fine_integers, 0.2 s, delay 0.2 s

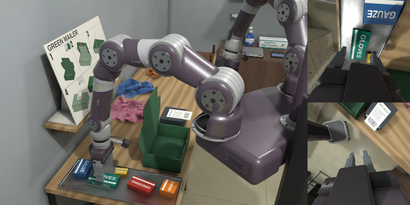R 444 -244 246, 0 26 -97, 100 0 0, 28. L 412 374 66, -1 0 -100, 64 -77 -1, 74. Base. Camera -405 717 841, 72 -50 -49, -57 -82 0
44362,-24438,24551,-20785,-20891,-2733,2761,41165,37353,6565,-29552,-10603,186,7422,0,0,0

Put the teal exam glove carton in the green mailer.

44347,-24432,24572,-20782,-20883,-2733,2761,41219,37309,4961,-29556,-10604,199,7422,1,4,-1
